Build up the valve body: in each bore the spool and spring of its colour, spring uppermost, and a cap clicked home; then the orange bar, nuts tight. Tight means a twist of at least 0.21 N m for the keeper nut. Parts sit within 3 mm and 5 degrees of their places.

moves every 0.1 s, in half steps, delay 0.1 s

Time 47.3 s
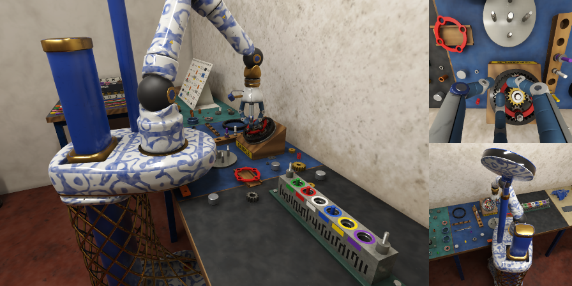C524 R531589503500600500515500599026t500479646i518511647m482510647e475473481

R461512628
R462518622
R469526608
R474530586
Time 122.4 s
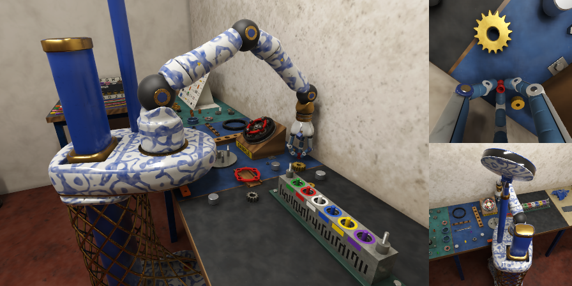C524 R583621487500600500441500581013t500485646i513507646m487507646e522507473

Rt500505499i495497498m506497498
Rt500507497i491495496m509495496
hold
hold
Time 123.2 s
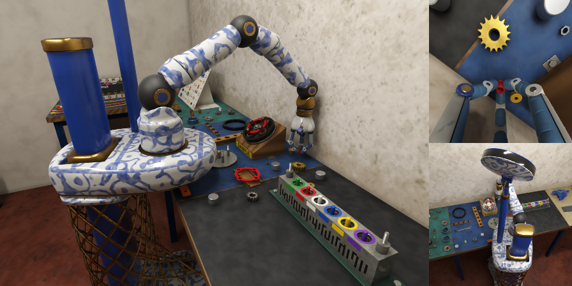C524 R583612487500600500441500581011t500486646i511507646m489507646e520501472

R495408480500508500500
R490428460500514500500m507496496
R483452425499520502500
R476470398499526502500e477458463
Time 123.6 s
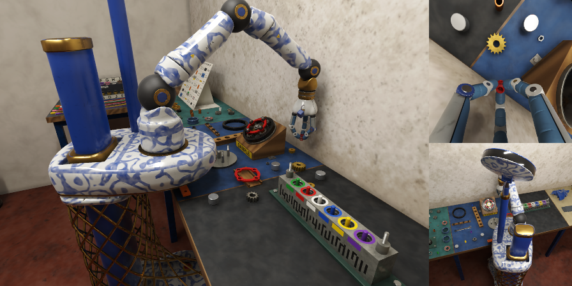C524 R581596479501600500449500586011t500486646i511507646m488506646e514490466

R470480382499530502500e478460459
R470482376500530500500e481462455
R468484373498530499500e482466452
R470484376498530501500e484472452
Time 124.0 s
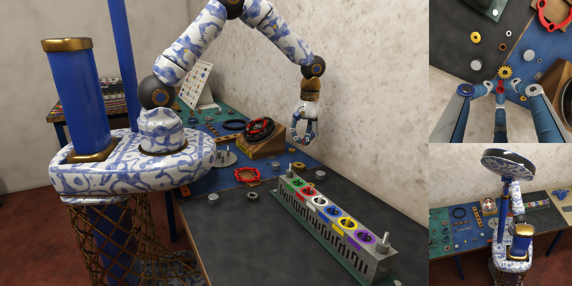C524 R575593457501600501466500594011t500486646i511507646m488506646e510484459

R468482375499532502500e486478453
R470482376499532502500
R468484375498530501500
R470484376498530501500
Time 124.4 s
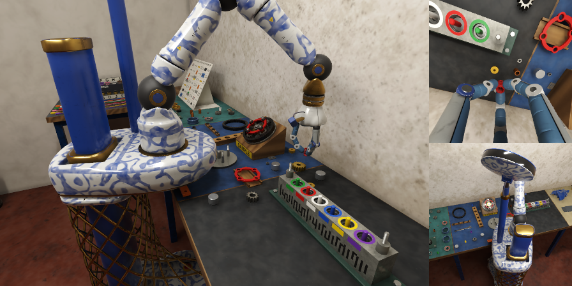C524 R568590430500600500488500599011t500486646i511507646m488506646e507478449

R470484382500528500500
R472486389500526500500
R477502411500524500500
R484520436498518501500
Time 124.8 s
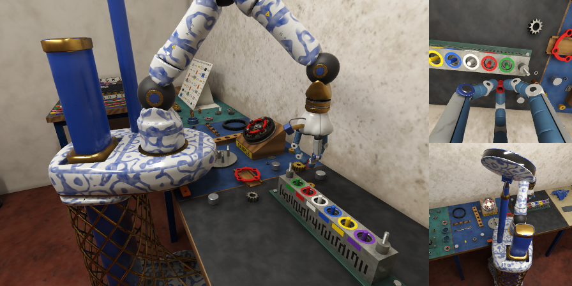C524 R562587404501600501511499599011t500486646i511507646m488506646e506477437

R491532464498510501500e521516491
R496530484e519516499
R499520498
hold
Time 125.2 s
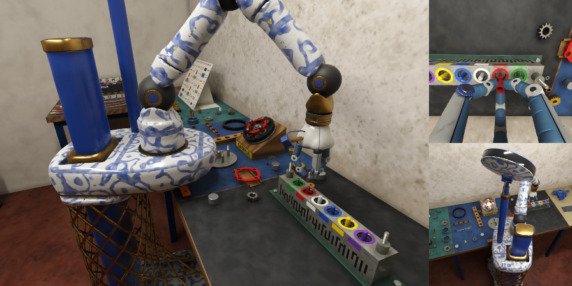C524 R560593400500600500515500599011t500486646i511507646m488506646e509479435

hold
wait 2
R500510500t500506497i494496497m507497497
R500522500
R500526500
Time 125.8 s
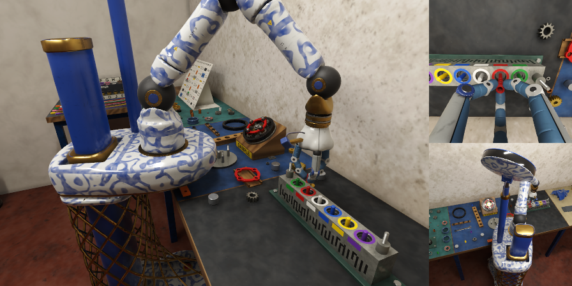C524 R560595400500600500515500599011t500487646i511507646m489507646e510480435

R499522502
R500514500
R500506500
hold
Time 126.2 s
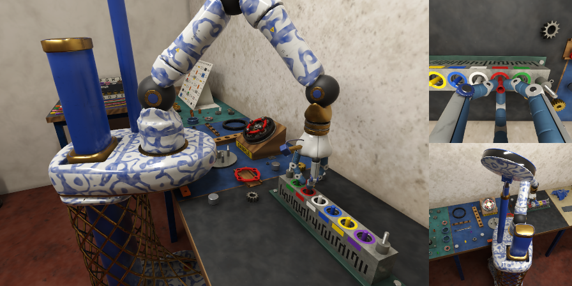C524 R561599400500600500515500599011t500487646i512507646m489507646e512482435

hold
R500508500
R500518500
R500520500
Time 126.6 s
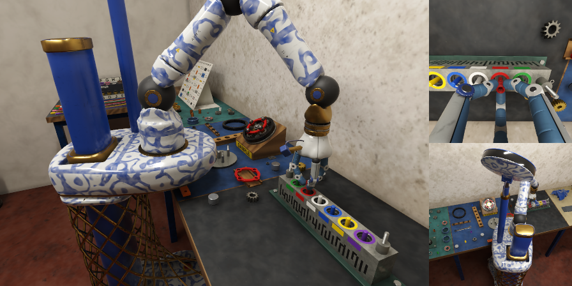C524 R561600400500600500515500599011t500487646i512507646m489507646e513483434

R500516500t500504498i495497498m505496498
Rt500501499i498499499m502499499
Rt500499500i501500500m499500500
Rt500499500i501501500m499501500
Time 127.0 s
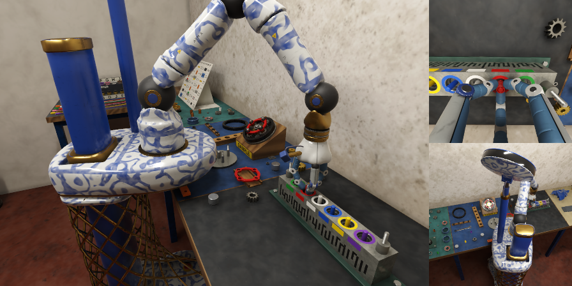C524 R561603400500600500515500599013t500486646i512507646m488507646e514484434

R498500499t500498500i502501500m498501500
Rt500498500i502501500m498501500
Rt500498500m498501500
Rm499501499
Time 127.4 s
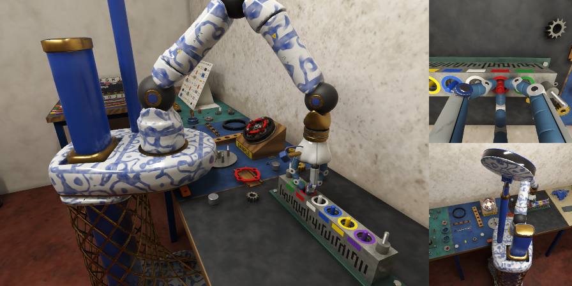C524 R561603400500600500515500599017t500484646i514508646m485509646e514484434

Rt500499500
Rt500499500i501501500
Rt500499500m499500501
Rt500499500i502501500
Rt500499500m499500501
R500496500500502500500t500498500i502501500m498501500
R501474502
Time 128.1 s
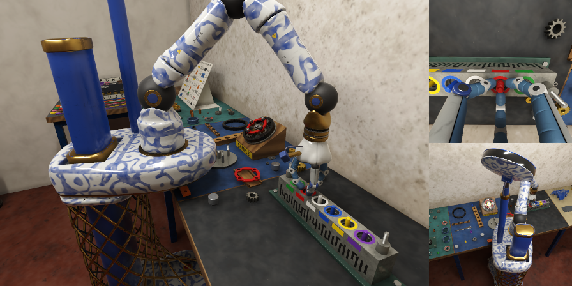C524 R561603400500600500515500599021t500482646i516510646m484509646e514484434

R500452508500504500500t500497500i503501500m497502500
R499444520500508500500t500497500
R498448529500512500500i502501500m498501500
R502462532500512500500
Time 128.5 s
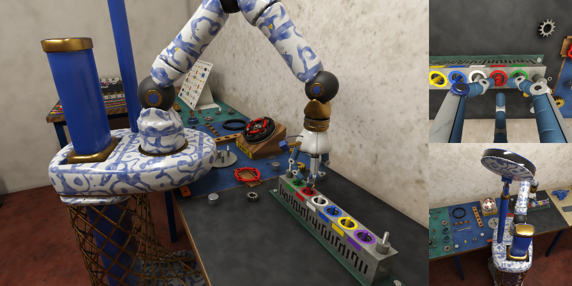C524 R560593403500600500519500598027t500478646i519511646m481511646e508478437

R501476534500510500500
R497482555500514500500e484488537
R497480586500520500500
R496482615499526502500
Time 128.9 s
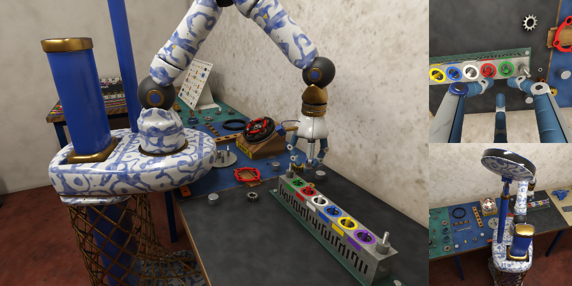C524 R560588412501600500529500596028t500478646i519511646m481511646e503475445

R496488629499530502500
R494492635500530500500
R496494638500530500500
R496494638502532501500e475502562
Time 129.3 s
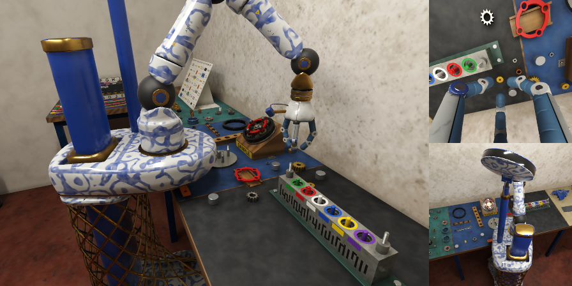C524 R559586440500600499548501588029t500478646i519511646m481511646e497473457

R496496638502532501500e476506564
R496494638500532500500e477510562
R496494638500532500500e479514561
R496496638502532499500e482518559
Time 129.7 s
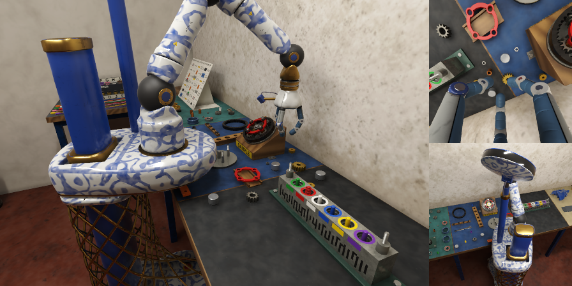C524 R558584469500600499567501574029t500478646i519511646m481511646e492475471

R496496638502530499500e484522560
R494498635500530500500e485528562
R496498638500532500500e489536563
R496500636502532499500e489540561
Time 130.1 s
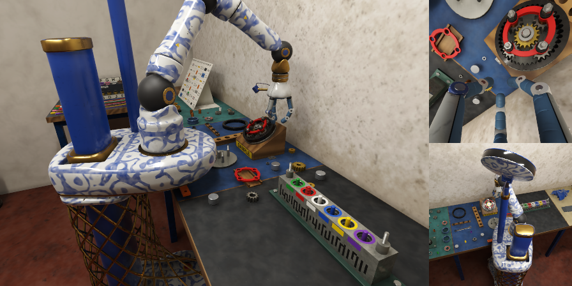C524 R558584494500600499580501560029t500478646i519511646m481511646e490479481

R496502636502532499500
R497502634502530499500
R496504628502530501500
R497508609502526501500
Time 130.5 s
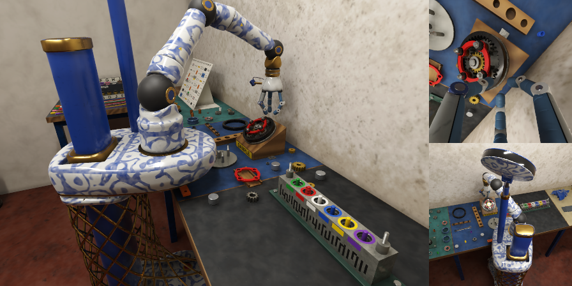C524 R557584526500600499593500538029t500478646i519511646m481511646e489492497

R497512586502520499500
R499512558502514499500
R500512539502510499500
R502520540502510501500
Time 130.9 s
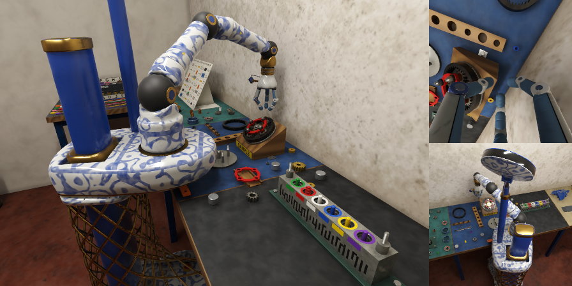C524 R556586543500600499597500525029t500478646i519511646m481511646e490501502

R498528551500512500500
R499532549500514500500
R499530541502512499500
R500532531502510499500
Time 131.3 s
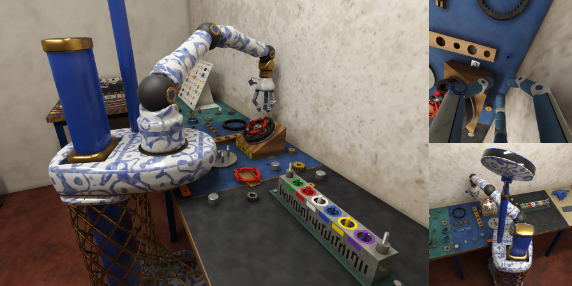C524 R556591551500600499598501517029t500478646i519511646m481511646e492509506

R500538529501510498500
R499556525500516500500
R499572518502518501500e506554516
R499566510502516501500
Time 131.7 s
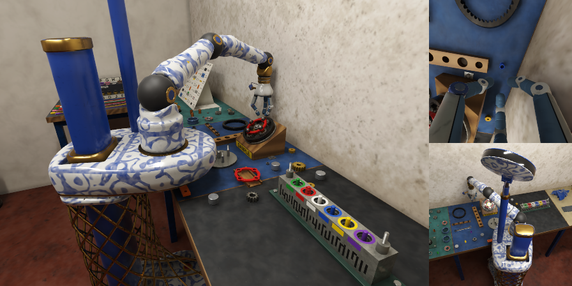C524 R555599558500600499600500508029t500478646i519511646m481511646e495518508

R499546504501510498500
R500522500
hold
R500500500502500501500
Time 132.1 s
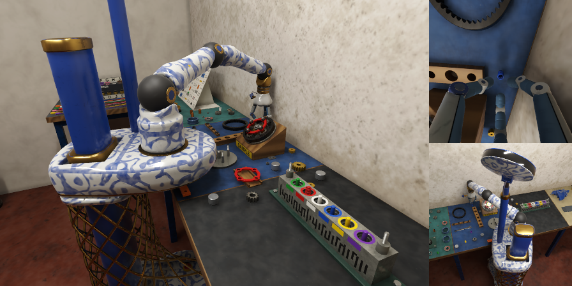C524 R555610559500600499600500500029t500478646i519511646m481511646e495525510

hold
hold
R500514500
R500530500
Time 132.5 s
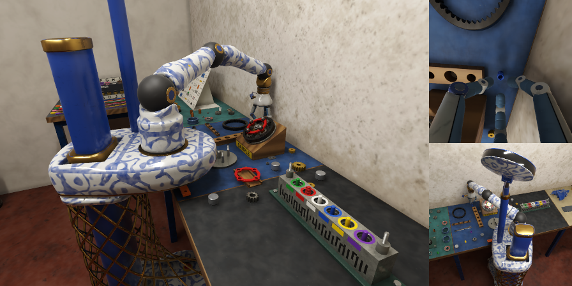C524 R555610559500600500600500500029t500478646i519511646m481511646e495525510

R500540500
R500542500t500502500i498499500m502499500
R500534500i497498499m502498499
R501524498t500505498i493496497m507496497
